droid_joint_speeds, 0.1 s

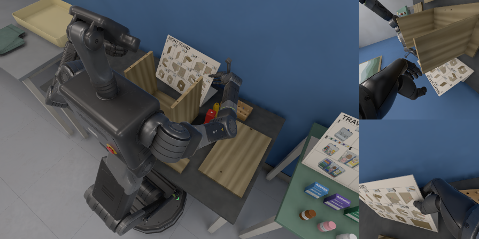R joints 51 12 -44 53 71 -46 48, 634 4 187, -11 86 -50, 93 -9 -36, 0, tips 17 39 124, 22 51 125, 6 50 125, -12 50 120, -28 49 110. L joints -20 40 54 127 101 -81 -115, 330 401 363, 89 1 -45, 5 99 13, 34, tips 15 -22 125, 21 -71 126, 4 -71 126, -13 -72 122, -27 -73 110. Torso joints 356. Base. Camera -192 -423 1050, 44 36 -83, 63 -77 0

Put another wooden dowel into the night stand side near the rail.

[-0.04, 0.04, 0.00, 0.10, -0.04, -0.01, 0.07, 1.00, 0.000, 0.000, 0.000, 0.000, 0.000, 0.000, 0.000, 0.000, 0.000, 0.000, 0.000, 0.000, 0.000, 0.000, 0.000, 0.00, 0.00, 0.00, -0.01, 0.00, 0.00, 0.00, 0.64, 0.000, 0.000, 0.000, 0.000, 0.000, 0.000, 0.000, 0.000, 0.000, 0.000, 0.000, 0.000, 0.000, 0.000, 0.000, 0.000, 0.000, 0.000, 0.00]
